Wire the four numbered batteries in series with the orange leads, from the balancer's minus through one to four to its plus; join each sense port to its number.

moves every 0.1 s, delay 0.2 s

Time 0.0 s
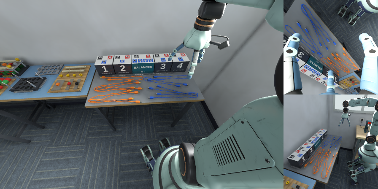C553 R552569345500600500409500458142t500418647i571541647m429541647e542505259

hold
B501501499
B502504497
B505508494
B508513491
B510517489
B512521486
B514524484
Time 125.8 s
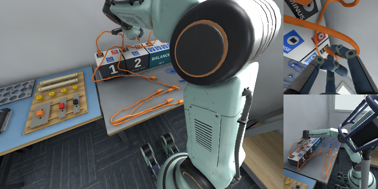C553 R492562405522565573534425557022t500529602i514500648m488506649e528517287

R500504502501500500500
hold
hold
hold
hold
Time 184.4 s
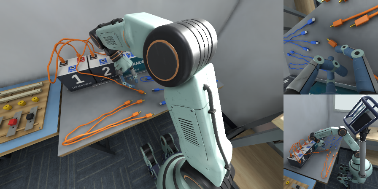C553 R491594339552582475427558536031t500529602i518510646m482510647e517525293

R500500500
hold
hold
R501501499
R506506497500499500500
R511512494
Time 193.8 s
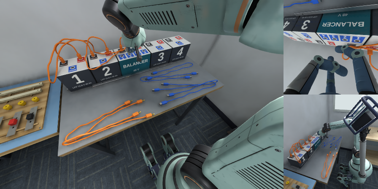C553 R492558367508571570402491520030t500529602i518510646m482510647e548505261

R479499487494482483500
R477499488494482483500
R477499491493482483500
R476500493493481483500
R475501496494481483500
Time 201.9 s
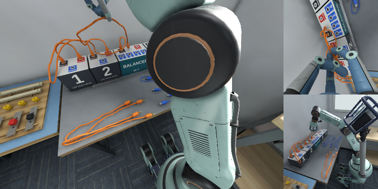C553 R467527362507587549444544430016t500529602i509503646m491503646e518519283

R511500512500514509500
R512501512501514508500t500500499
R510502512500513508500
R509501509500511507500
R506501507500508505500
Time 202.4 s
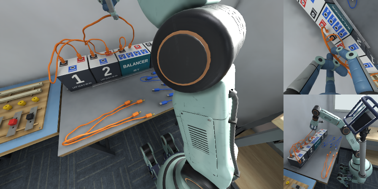C553 R474527369506588547422533448016t500529602i509503646m491503646e520519285

R503500503500504502500
Rt500500501
hold
hold
R503492494500501500500
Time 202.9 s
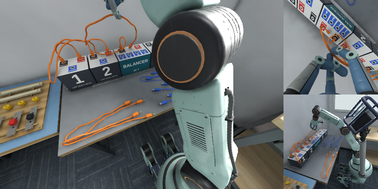C553 R476528371505588546415528456016t500529602i509503646m491503646e521520287

R506484486501502501500
R507482475501502501500t500500499
R506486465500502500500
R503495461500503500500
R500504460500503501500
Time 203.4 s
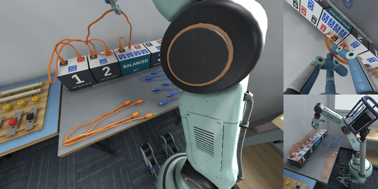C553 R478522365505588547414528458016t500529602i509503646m491503646e523517283

R496513460499503501500
R493520464499503501500t500500501
R489526471500503500500
R487530475500502500500
R485533479499502501500
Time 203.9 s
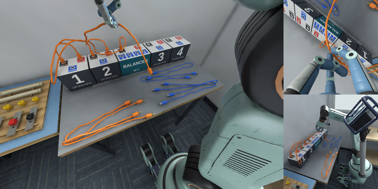C553 R477527343508588547411528464016t500529602i509503646m491503646e537509269

R486533482499503501500
R488527486t500500499
R491519490499501501500
R496510494
R498503498
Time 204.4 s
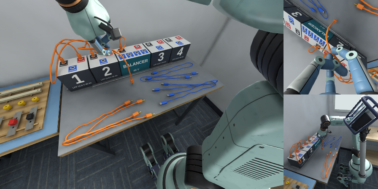C553 R470543333510588547409527468016t500529602i509503646m491503646e541507267

R500500500500500500500
Rt500500501
hold
hold
hold
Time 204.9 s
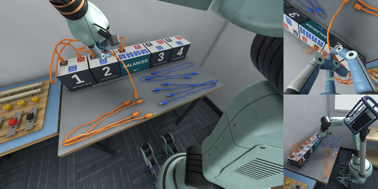C553 R469545332509588547409527468016t500529602i509503646m491503646e541507267

hold
Rt500500499
hold
hold
hold
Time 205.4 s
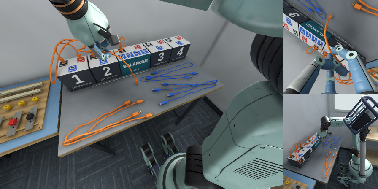C553 R469545332509588547409527468016t500529602i509503646m491503646e541507267

hold
Rt500500501
hold
hold
hold
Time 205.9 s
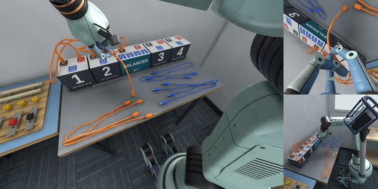C553 R469545332509588547409527468016t500529602i509503646m491503646e541507267

hold
Rt500500499
hold
hold
hold
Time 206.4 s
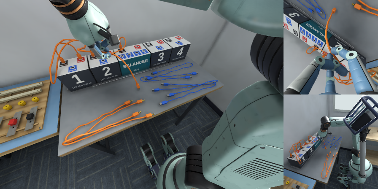C553 R469545332509588547409527468016t500529602i509503646m491503646e541507267

hold
Rt500500501
hold
hold
hold
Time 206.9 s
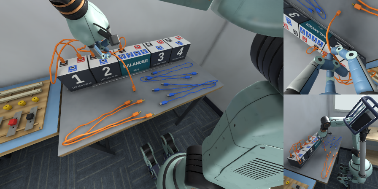C553 R469545332509588547409527468016t500529602i509503646m491503646e541507267

hold
Rt500500499
hold
Rt500499499
hold
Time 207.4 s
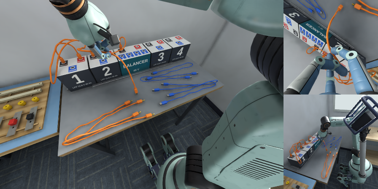C553 R469545332509588547409527468016t500529602i509503646m491503646e541507267

hold
Rt500500501
hold
hold
hold
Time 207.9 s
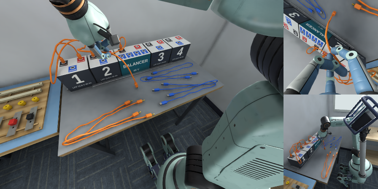C553 R469545332509588547409527468016t500528602i509503646m491503646e541507267

hold
Rt500500499
hold
Rt500500499
hold
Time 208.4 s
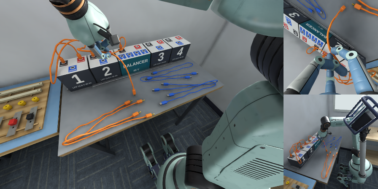C553 R469545332509588547409527468016t500528602i509503646m491503646e541507267

hold
Rt500500501
hold
hold
hold
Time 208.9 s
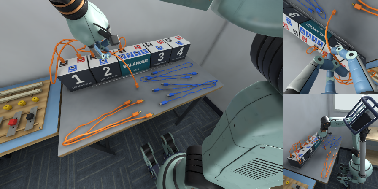C553 R469545332509588547409527468016t500528602i509503646m491503646e541507267

hold
Rt500500499
hold
Rt500500499
hold
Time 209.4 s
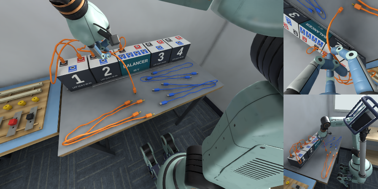C553 R469545332509588547409527468016t500528602i509503646m491503646e541507267

hold
Rt500500501
hold
hold
hold
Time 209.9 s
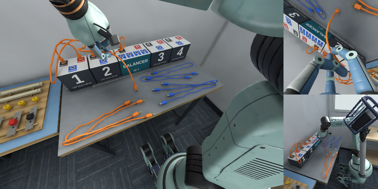C553 R469545332509588547409527468016t500528602i509503646m491503646e541507267

R499501500
R497507500499500498500t500500499
R495515499498500497500
R491521498498499496500
R487524498497499496500
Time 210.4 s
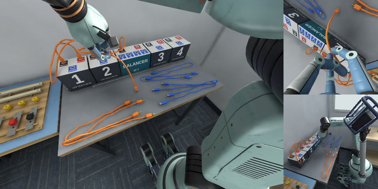C553 R468548332511588546410528468016t500528602i509503646m491503646e540508267

R482525497497499495500
R480523497497499495500t500500501
R478521497497499495500
R476520497496499495500
R476520497496499495500
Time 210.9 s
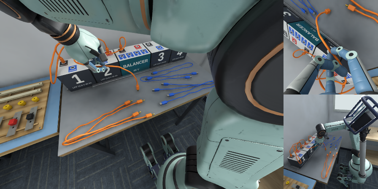C553 R460560330518589542413534465016t500528602i509503646m491503646e530510270

R477522497497499496500
R479523498497498496500t500500499
R481523499497498495500
R482524500497499495500
R482525501497499495500
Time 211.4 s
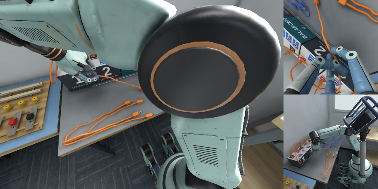C553 R447572329525590536417540460016t500528602i509503646m491503646e515517275

R483526502497499495500
R484526501497499496500t500500501
R488521501498499497500
R491515501499499498500
R495508500499500499500
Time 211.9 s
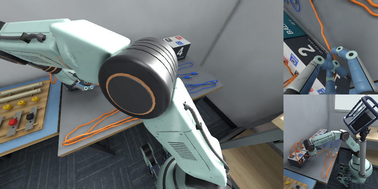C553 R438586329533589532422545456016t500528602i509503647m491503646e501527278

hold
Rt500500499
hold
hold
Ri509507500m491508501
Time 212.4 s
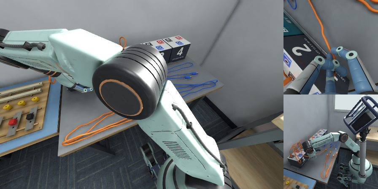C553 R437589329534589531422545456016t500528602i509504647m491503646e497530279

hold
Rt500500501
hold
hold
hold
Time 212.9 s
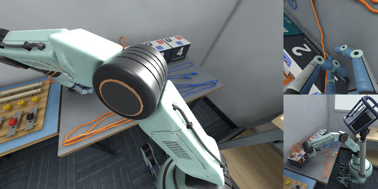C553 R437589329534589531423545456029t500528602i517510646m483510647e497530279

hold
hold
hold
hold
hold
R511498500500503498500
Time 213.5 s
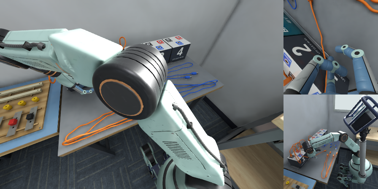C553 R437589329534589531423545456031t500528602i518510647m482510647e497530279

R524497500500508495500
R535496501500512494500
R541498503500514493500
R543501508499514492500
R542505512499514491500
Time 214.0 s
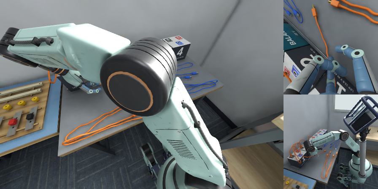C553 R448587329544586526421551466031t500528602i518510647m482510647e501527280

R540509517500515491500
R537511519500515492500
R530511517500512494500
R520508512500508495500
R510504506
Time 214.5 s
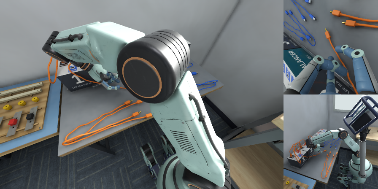C553 R471591337561578511423562487031t500528602i518510647m482510647e506527285

R503502502500501499500
R500500500
hold
R501501500500501500500
R506504500500504499500
R513508500500508498500
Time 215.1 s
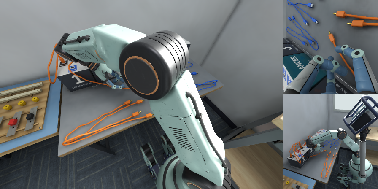C553 R475593339564576508424565491031t500528602i518510647m482510647e506528288

R519512500500512497500
R522516500500515497500
R522519499499513497500
R521520499499510497500
R515518499500506498500
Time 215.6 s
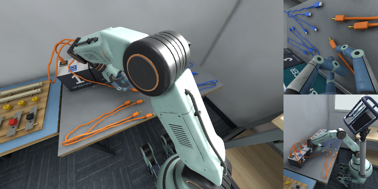C553 R482598339568574496426568504031t500528602i518510647m482510647e508529291

R508515499
R503509499
hold
hold
Rm500501499
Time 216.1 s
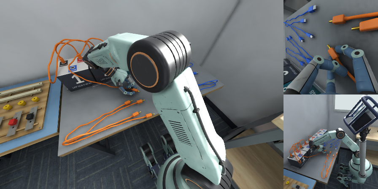C553 R489606338569571489429570511031t500528602i518510647m482510647e509530293

Ri491495500m508496500
Ri488493498m512493498
Ri487493498m512493498
Ri485493495m514492496
Ri483495494m516493494
Ri484497494m516495494
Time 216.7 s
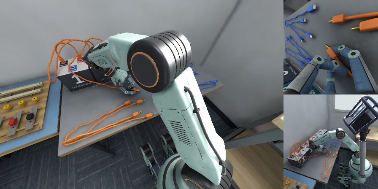C553 R489606338569572489429570511023t500528602i514505648m486506648e509530293

Ri485500494m517496493
Ri485501495
hold
hold
R501486501
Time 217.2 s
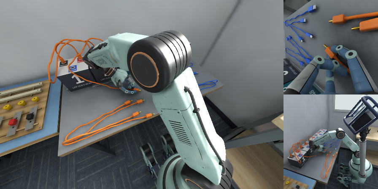C553 R489606338569572489429570511021t500528602i512501648m486505649e509530293

R502472503502500501500
R503462505510500504500
R505458508519500506500
R508458512522501509500
R509460516522501511500
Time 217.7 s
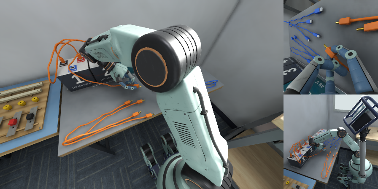C553 R490596340567574494427567516021t500528602i513502649m486505649e513525290

R511464519520502513500
R512468521519503516500
R513471523518504517500
R514473524517505518500
R513478524515505519500
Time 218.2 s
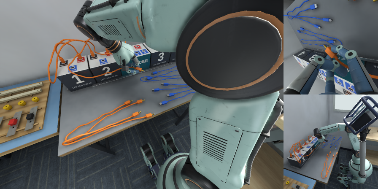C553 R495576350549584523416538540021t500528602i513502649m486505649e529513278

R513480525514505521500
R513484525513505521500
R513486525512505522500
R513487524511505523500
R514488524510505523500
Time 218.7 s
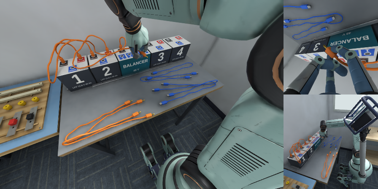C553 R501564364519588544416492553021t500528602i513502649m486506649e542507267

R513491524509504523500
R512493523508504524500
R512495522507504524500
R513497523507504524500
R513498524507504523500
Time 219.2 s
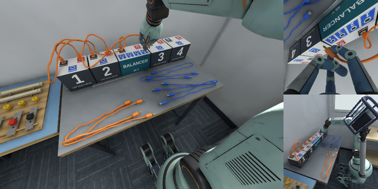C553 R507558378487580558434449555021t500528602i513501648m487507649e545505259

R512499525506503521500
R511501525504502513500
R510503523
R505502514
hold
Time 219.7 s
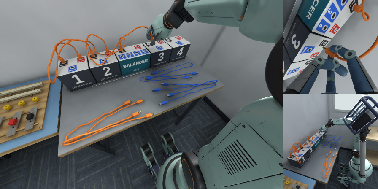C553 R512557390463565566460424552021t500528602i513500648m487507649e543506263

hold
hold
R500501500500500501500
hold
R500502506499500502500
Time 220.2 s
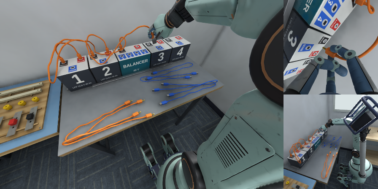C553 R514557395463564567461423551021t500528602i513499648m487508649e543507266

R499505515497499505500
R500509524496498509500
R501512530495498511500
R499514533494498513500
R497515534495498513500
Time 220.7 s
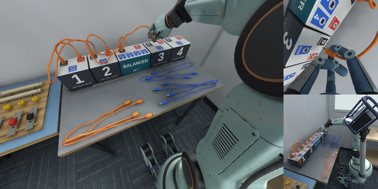C553 R514560401457563564467423554021t500528602i513499648m488508649e543509274

R496514527496498511500
R496512519497499508500
R497507510498499505500
R498503503
hold
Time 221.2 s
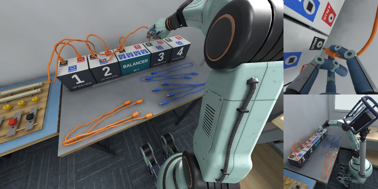C553 R512567416442559556480423560021t500528602i512498648m488509649e545518294

hold
R501504500497500503500
R501509500494500505500
R501510500495500504500
R500508500
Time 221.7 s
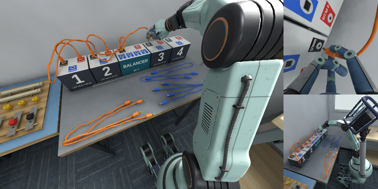C553 R511568417440558555482424562021t500528602i512498648m488509649e545519296

R500506499
R500505500
hold
hold
R500501500
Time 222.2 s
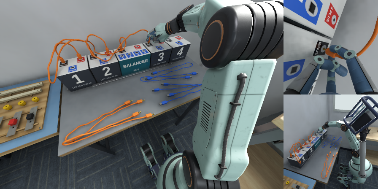C553 R512572416438559552485426565021t500528602i512498648m488509649e546520298

hold
hold
R500505500
R500508500
R500511501
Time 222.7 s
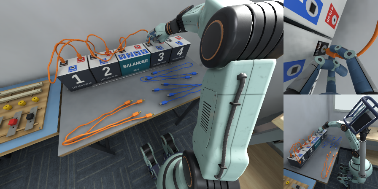C553 R511573416438559552485426565021t500528602i512498648m488510649e546520298

R500512501
R500509501
hold
hold
hold
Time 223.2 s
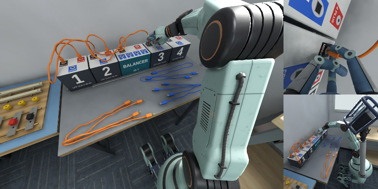C553 R512576416438558552485426565022t500528602i513499648m490512649e546521299

R499503501502496496500
R499503501505491492500
R499503502506489491500
R499504502506490491500
R499504501506490491500
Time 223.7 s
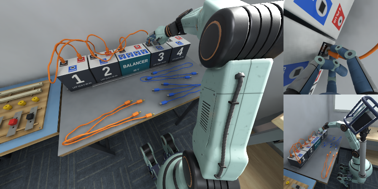C553 R512576417438559551480425562022t500528602i513500648m489512649e546521299

R499504501507489491500
R499504502507489490500
R499504502506490491500
R499504501503493494500
R499504501
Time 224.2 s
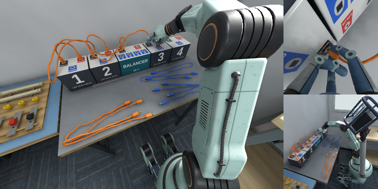C553 R512576417438563547454423544022t500528602i513502649m487510650e546523301

hold
hold
Ri505504500m497502500
Ri509505499m489506500
R498504501500500500500i509505499m490506499
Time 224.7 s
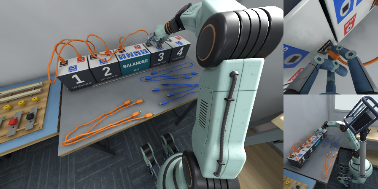C553 R512576417439565545448424539022t500528602i513503649m487509650e546523302

Ri511506499m489506499
Ri506505500m496502499
Ri502504500m500499499
Rm502498498
Ri499502499
